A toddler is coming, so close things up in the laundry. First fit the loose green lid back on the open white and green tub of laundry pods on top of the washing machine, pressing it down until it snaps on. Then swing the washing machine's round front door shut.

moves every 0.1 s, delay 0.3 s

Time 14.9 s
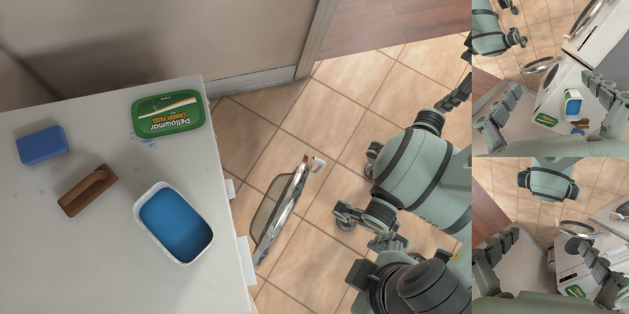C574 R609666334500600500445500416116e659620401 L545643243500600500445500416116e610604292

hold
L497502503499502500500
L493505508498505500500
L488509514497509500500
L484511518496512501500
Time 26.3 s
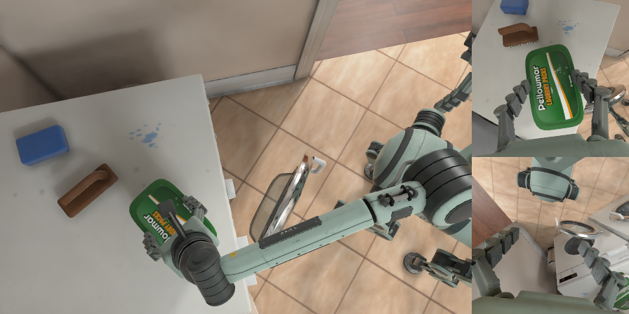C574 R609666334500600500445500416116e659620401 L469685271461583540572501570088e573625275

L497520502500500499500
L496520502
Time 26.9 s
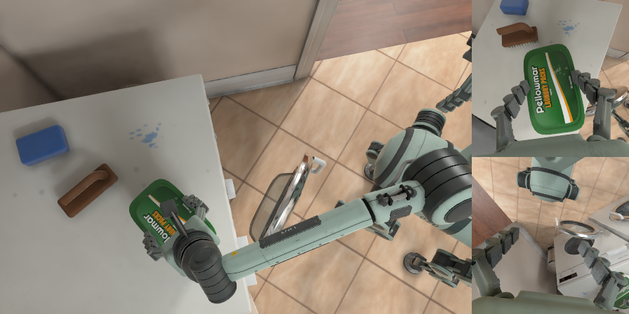C574 R610665334499600500445500416116e659620401 L469687271459582540572501570093e572626276

L502494497
L501494499
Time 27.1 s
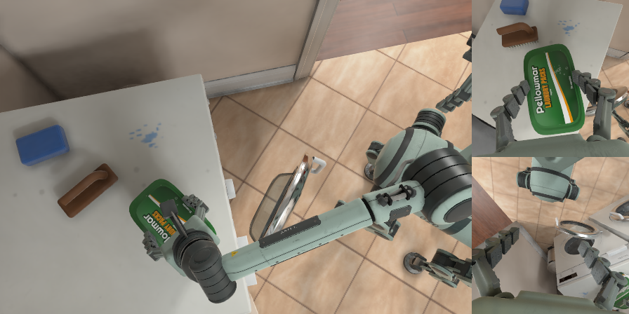C574 R609666334500600500445500416116e659620401 L469687271460582540572501570092e572625276

L500495500
hold
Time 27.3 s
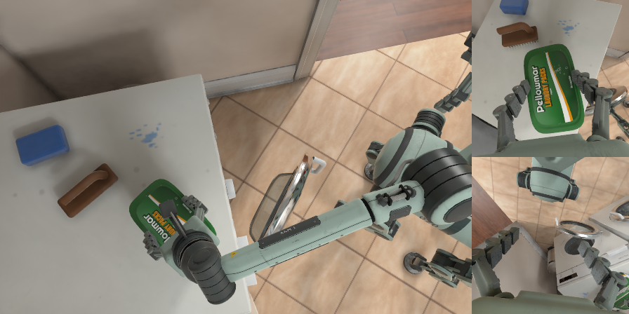C574 R608666334500600500445500416116e659620401 L469686271461583540572500570087e573625275

hold
hold
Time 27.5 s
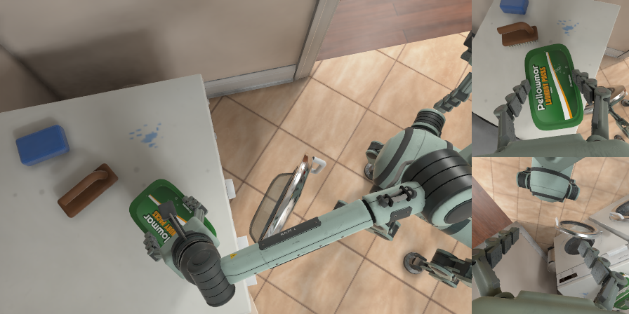C574 R609666334500600500445500416116e659620401 L469684271461583540572500570097e573625275

hold
hold
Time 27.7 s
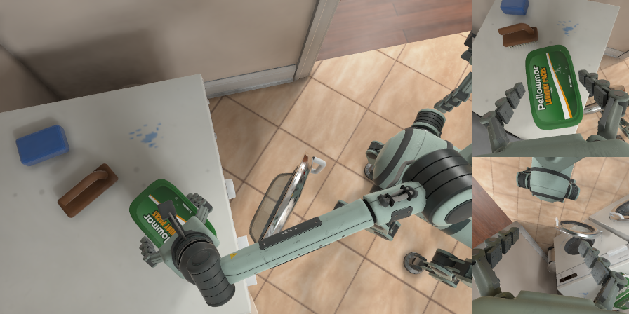C574 R609666334500600500445500416116e659620401 L469684271461583540572500570116e573625275

L499507501
L498513502
L498515501
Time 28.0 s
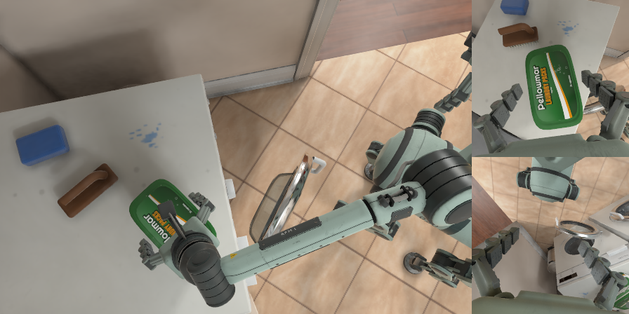C574 R609666334500600500445500416116e659620401 L469684271461583540572500570116e573625275

L499511500
L500505500
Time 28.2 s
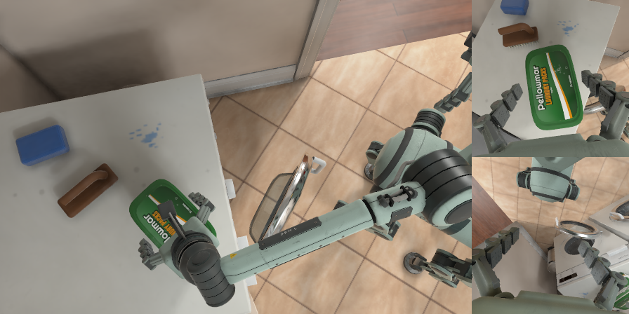C574 R609666334500600500445500416116e659620401 L469686271461583540572500570116e572625276

hold
hold
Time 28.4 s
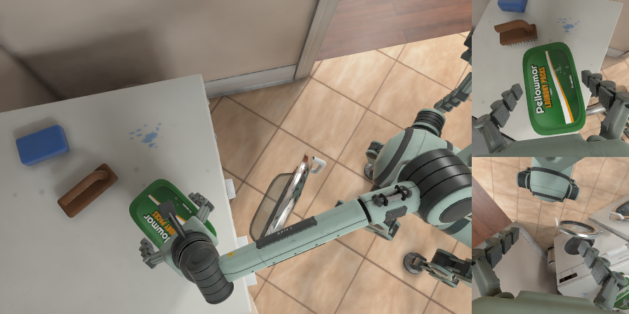C574 R609666334500600500445500416116e659620401 L469689271461583540571500570116e572626276

L500500500500500500483
hold
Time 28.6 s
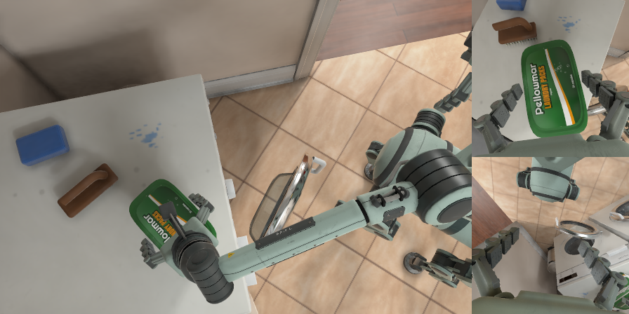C574 R609666334500600500445500416116e659620401 L469690271461583540572500570116e571626276

hold
hold
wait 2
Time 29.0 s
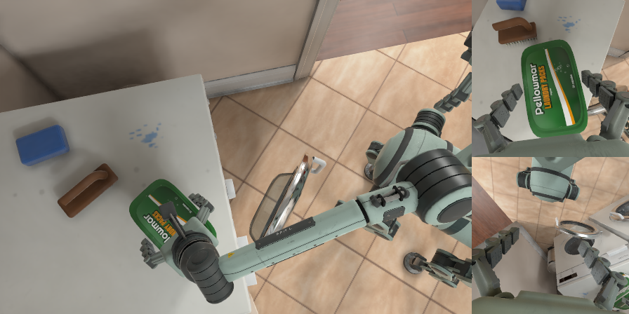C574 R609666334500600500445500416116e659620401 L469690271461583540572500570115e571626276

L501499500
L501497500
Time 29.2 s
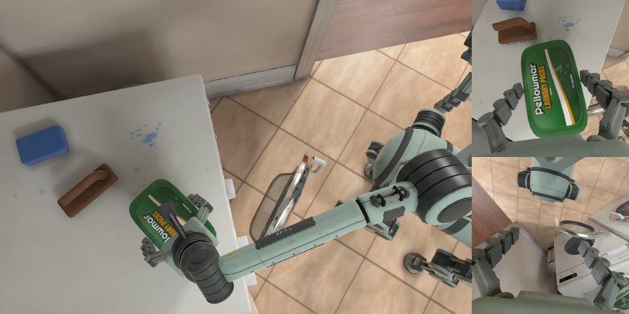C574 R609666334500600500445500416116e659620401 L469690271461583540572500570111e571626276

L501496499
hold
hold
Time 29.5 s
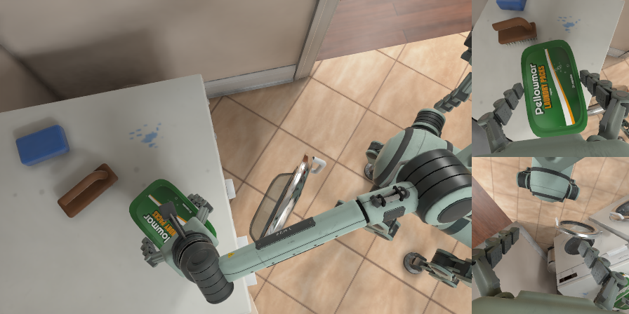C574 R609666334500600500445500416116e659620401 L469690271461583540572500570111e572626276

hold
hold
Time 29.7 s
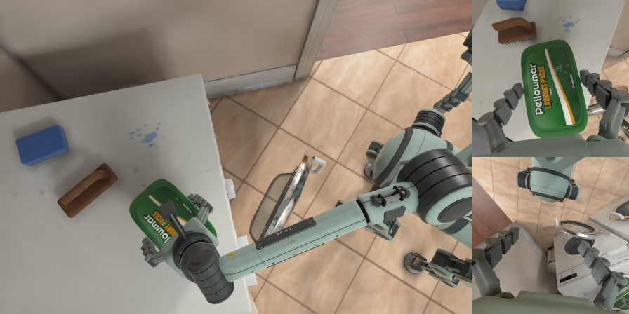C574 R608666334500600500445500416116e659620401 L469690271461583540572500570111e572626276

L500499501
L500501501500500500510
L500501501
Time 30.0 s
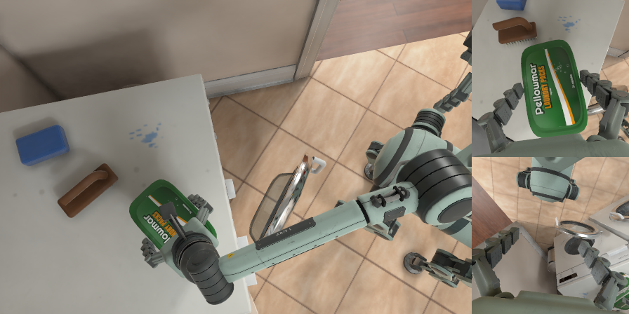C574 R608666334500600500445500416116e659620401 L469690271461583540572500570111e572626276

hold
hold
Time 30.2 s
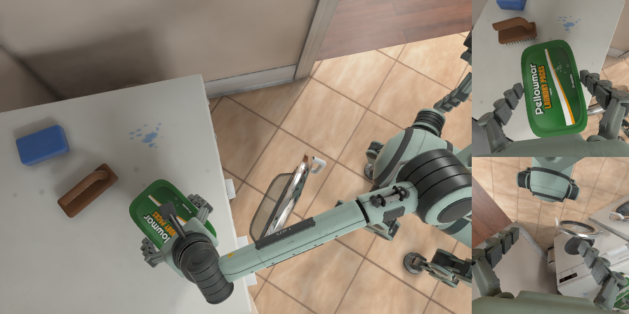C574 R609666334500600500445500416116e659620401 L469690271461583540572500570111e572626276

hold
hold
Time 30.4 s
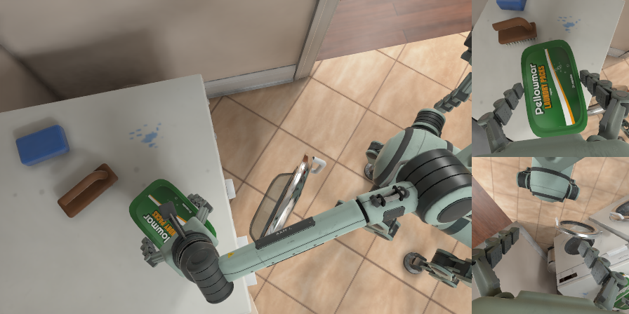C574 R609666334500600500445500416116e659620401 L469690271461583540572500570114e571626276

hold
hold
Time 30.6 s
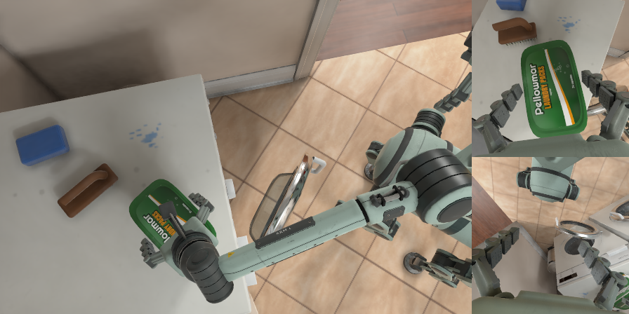C574 R609666334500600500445500416116e659620401 L469690271461583540572500570116e571626276

R495510495500498502460 L505489495
R490522490501495504460 L510478490
R486532485501493505460 L515470485
R483538482501491507500e484507494 L518468481
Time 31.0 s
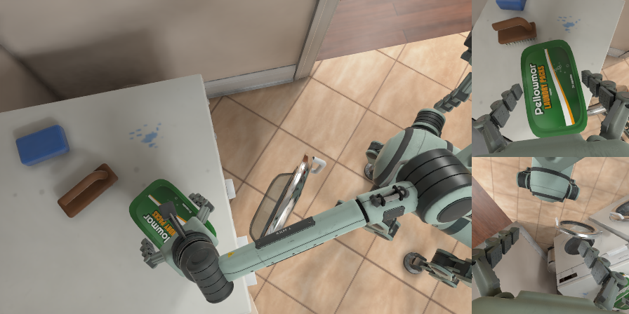C574 R608667333499600500446499416116e658620401 L469688270461583540571500570116e572625276

R481542481501490508460e482508493 L519468480
R480544480501490508460e480509492 L519472481
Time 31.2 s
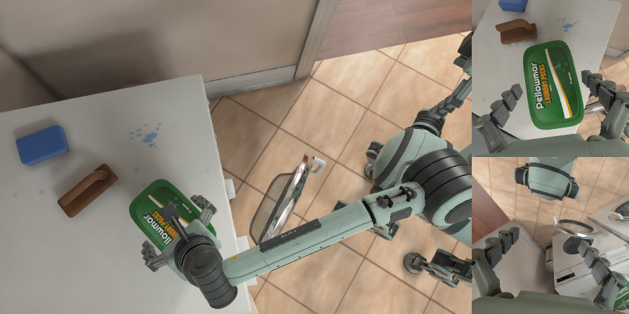C574 R605674330495600501451498413113e654622400 L473682267461583540571500570116e575622274

R480545479500490508460e479511490 L515478485
R480545479500490508460e478512489 L511485489
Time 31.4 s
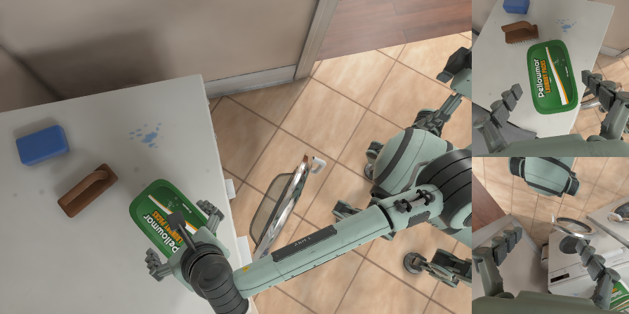C574 R601681327491600501456497410096e650624398 L476676264461583540571500570116e579618273

R479544480501489509460e478512487 L506492495
R479544479501489509460e478512485
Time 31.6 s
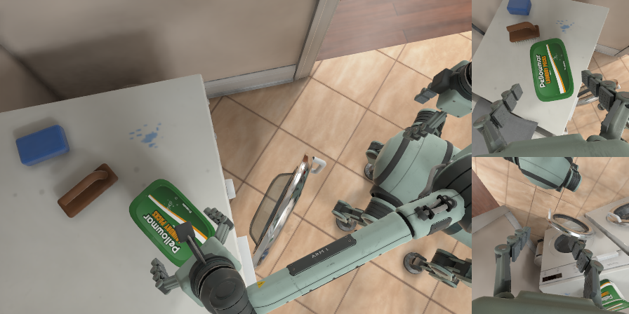C574 R596693322484599501465495407073e645626396 L480670259461583540571500570116e581616271

R479545479500490508460e477514483 L499500500
R480544479500490508464
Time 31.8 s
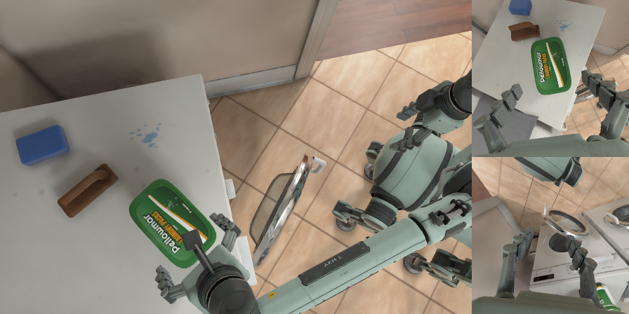C574 R591703317478597501473494404050e640628393 L482667258461583540571500570116e582615270

R480545480501490509500
R480545481501489509500
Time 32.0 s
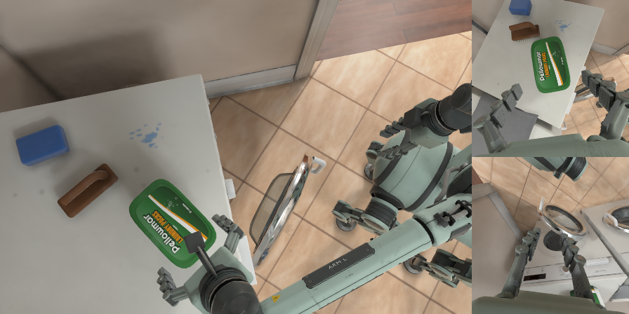C574 R587713312472596499481494402022e635632389 L482667258461583540571500570116e582615270

R480545483500489509500 L500501500
R480546485500490509500
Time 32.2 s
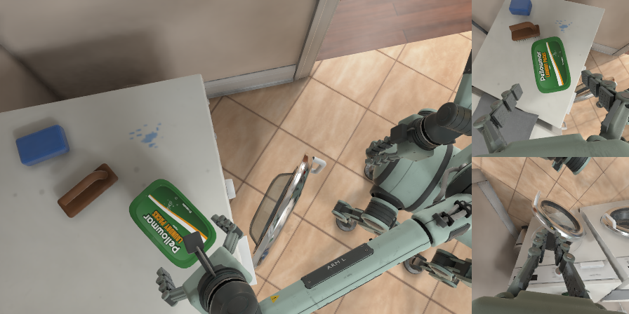C574 R583720309468595498487494401000e630635384 L482667258461583540572500570116e582615270

R481548487501490508500
R481548490501490508500
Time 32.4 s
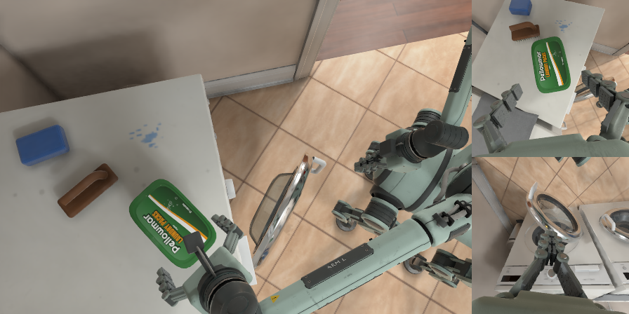C574 R579731305462593496496494400000e625640380 L482667258461583540572500570116e582615270

R481549494501490509500e482544498
R482548497501490509500e484561512
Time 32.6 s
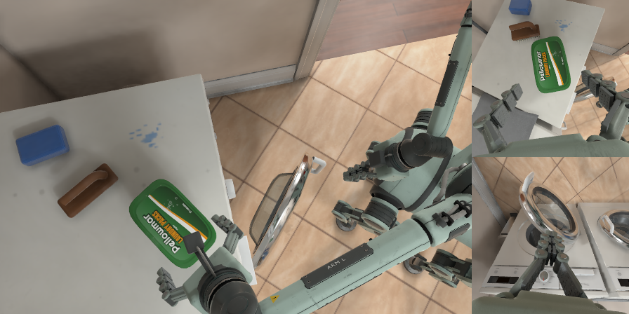C574 R575741302457590494503495400000e620646376 L482668258461583540571500570116e582615270

R485545501500490507500e490565519
R487539504500492507500e496552516
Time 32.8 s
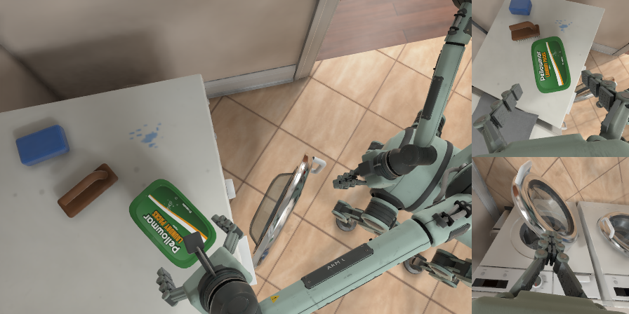C574 R569754300451587491513497401000e616655375 L482668258461583540571500570116e582615270

R490531505501494506500e499532509
R494522504501496504500
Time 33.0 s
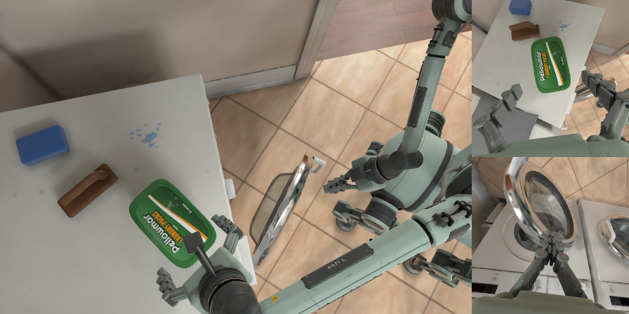C574 R566764299448584487521498402000e614669378 L482668258461583540572500570116e582615270

R496510503
R499503502
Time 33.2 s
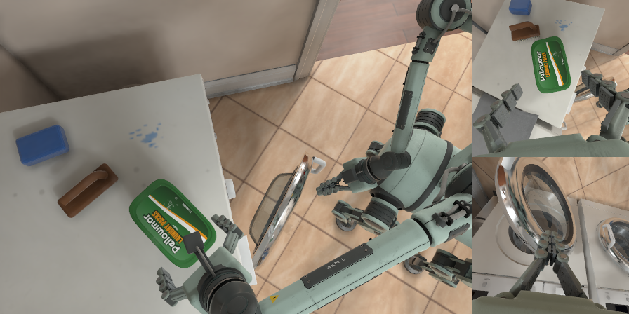C574 R564770300445582485525499403000e613676380 L482668258461583540572500570116e582615270

R500500501500500500500
hold
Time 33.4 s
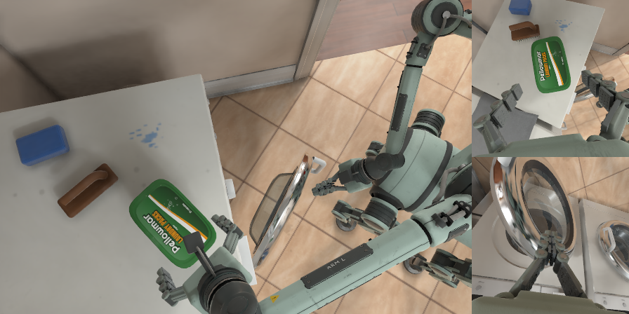C574 R563774301444581484528500404000e613679380 L482668258461583540572500570116e582615270

R498500501
R492500504
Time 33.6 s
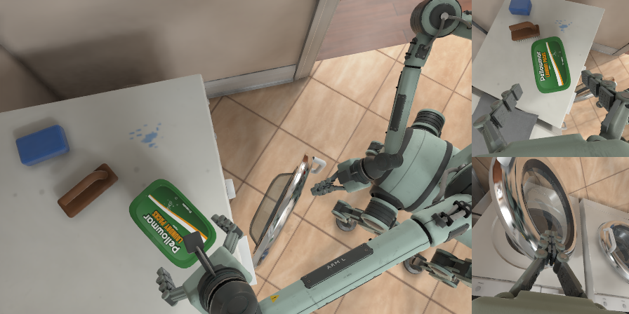C574 R563774301444581484528500404000e613679380 L482668258461583540572500570116e582615270

R484500507
R479500510499500500500
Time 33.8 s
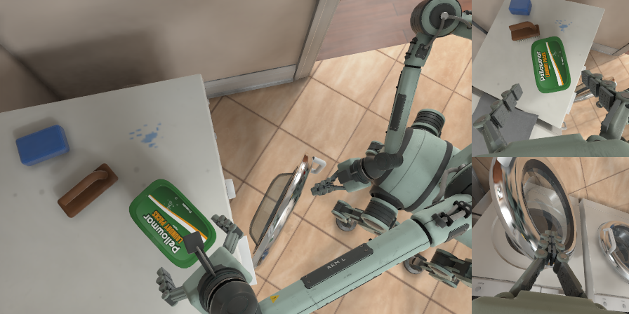C574 R563774301444581484528500404000e614679380 L482668258461583540572500570116e582615270

R477499513499500501500
R471499517e503509510
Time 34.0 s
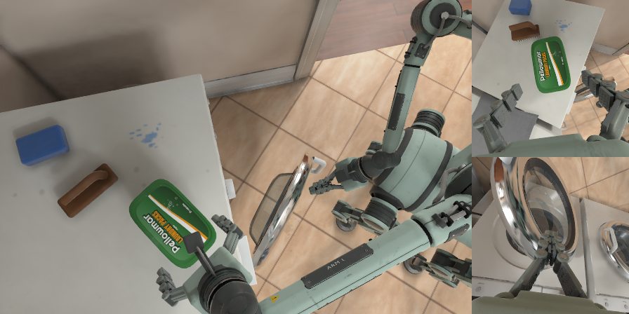C574 R560774302444581484528500404000e614678381 L482668258461583540572500570116e582615270

R467500517500500502500e503512510
R463501517e501509504
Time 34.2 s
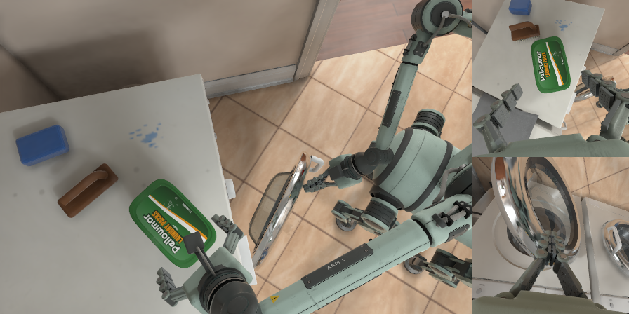C574 R555774305443581483528500404000e614678382 L482668258461583540572500570116e582615270

R461501515500500502500e499504497 L500500500
R460500512499500502500e498510495
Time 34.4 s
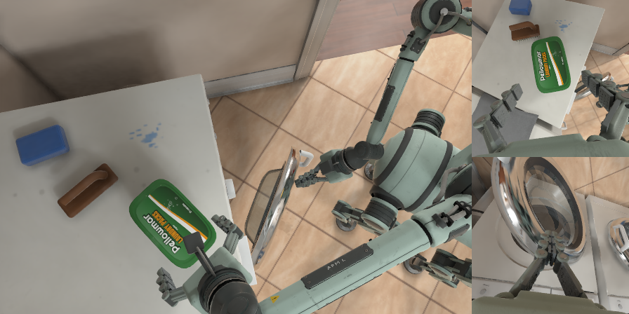C574 R546774310442580483528500404000e615681384 L482668258461583540572500570116e582615270

R460500510499500502500e499517496
R459499508e496515488
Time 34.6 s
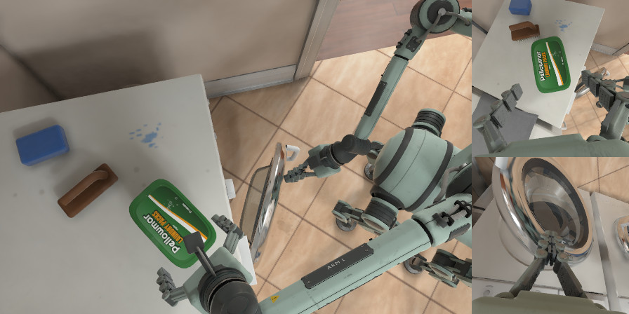C574 R539775312442579483528500404000e615682384 L482668258461583540572500570116e582614270

R459499505500500502500e496516484
R464499501e497520484
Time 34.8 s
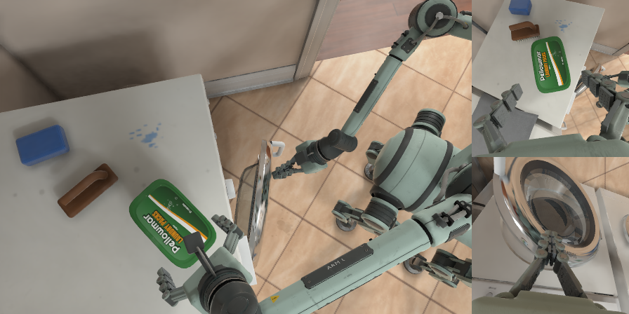C574 R530775315441579482528499404000e614685383 L482668258461583540572500570116e582615270

R470501501499500502500e497518484
R476501500e497513484
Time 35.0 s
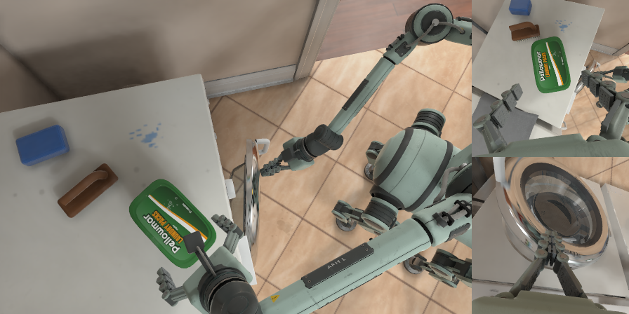C574 R519774316440578482528500404000e613688379 L482667258461583540571500570116e582614270

R481500498500500502500e498509485
R485499497e498509486
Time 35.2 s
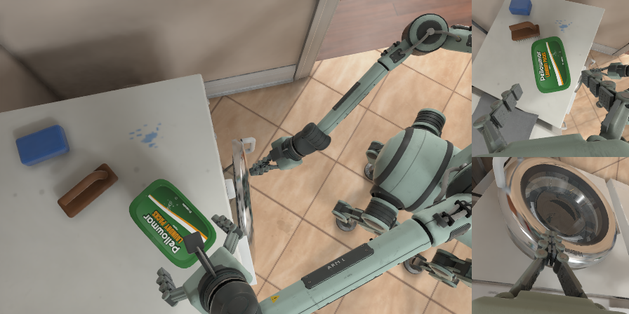C574 R514775317440578482528499404000e613693375 L482668258461583540572500570116e582615270

R488500498e498509488
R493500499e499504493
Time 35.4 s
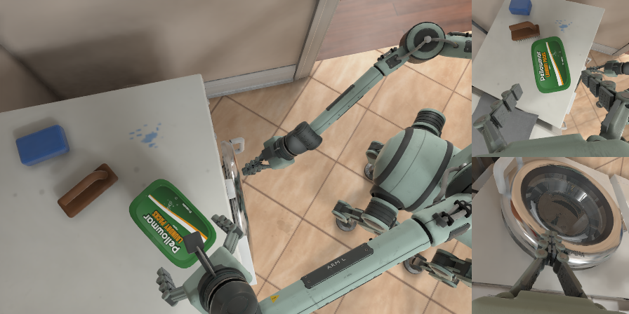C574 R510775316439577482528500404000e612695372 L482667258461583540571500570116e582614270

hold
hold
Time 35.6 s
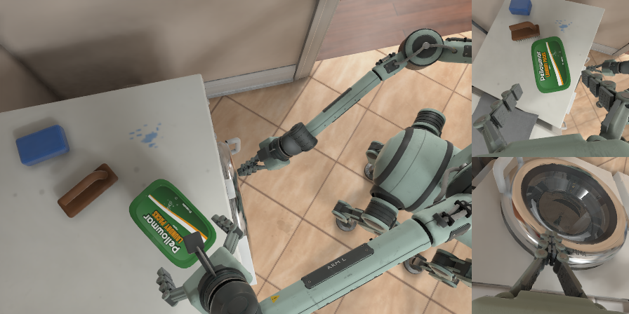C574 R507775316439577482528500404000e612697370 L482667258461583540572500570116e582615270

hold
R504494501500500501540
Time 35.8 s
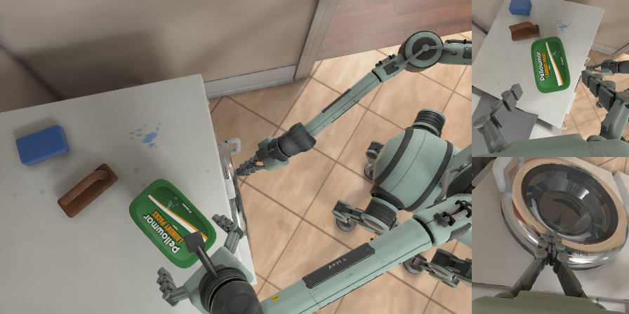C574 R507775316439577482528500404000e612696369 L482667258461583540572500570116e582615270

R514487504500500501540
R526482506500500500540
R533479507499500500540
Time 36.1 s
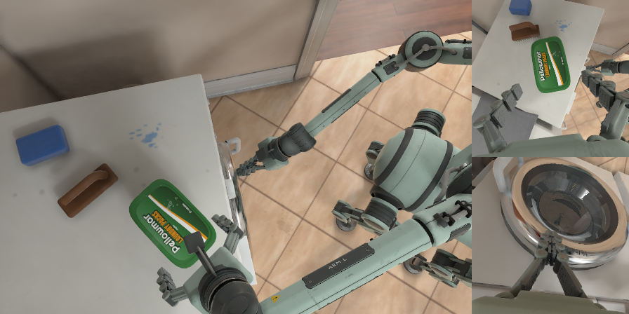C574 R508774316439577482528500404000e612695371 L482667258461583540572500570116e582615270

R536477508499500500540
R536476509500500499540
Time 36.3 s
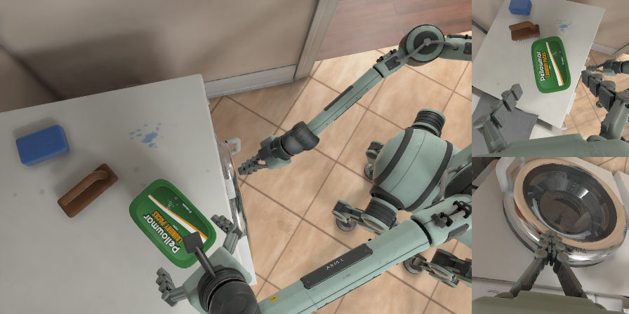C574 R511771317438577482528500404001e613690377 L482668258461583540572500570116e582615270

R533478507500500499540
R529481506500500499540
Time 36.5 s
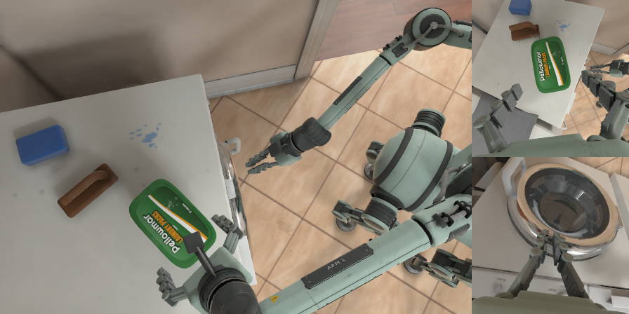C574 R519766319438576482528500404023e615684385 L482668258461583540572500570116e582615270

R523486505500500499540
R517490503500500500540
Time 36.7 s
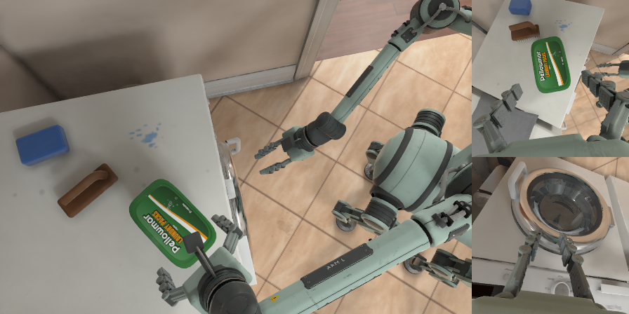C574 R526760321438576482528500404051e618679391 L482667258461583540572500570116e582615270

R509495501500500500529
R503498501
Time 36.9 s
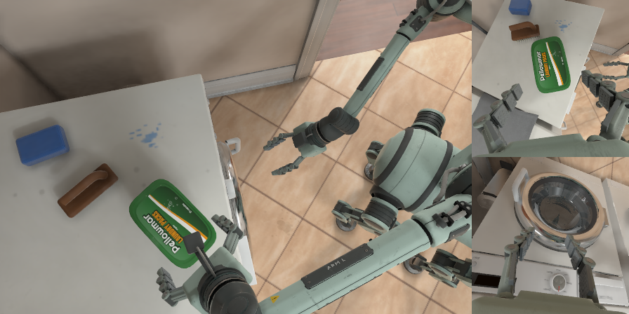C574 R532757322438576482528500404080e620676394 L482667258461583540572500570116e582615270

hold
hold
